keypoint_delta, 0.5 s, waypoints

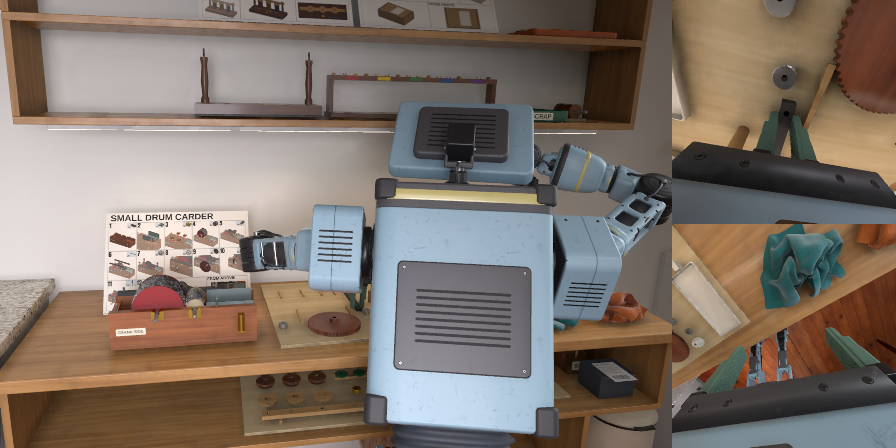R 495 374 1455, 0 100 0, 100 0 -10, 110. L 78 631 1587, -3 99 12, -97 0 -24, 18. Base. Camera 654, 1 24 97, 100 -2 0

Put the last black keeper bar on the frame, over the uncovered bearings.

L462444489523500509491500492 B500500500
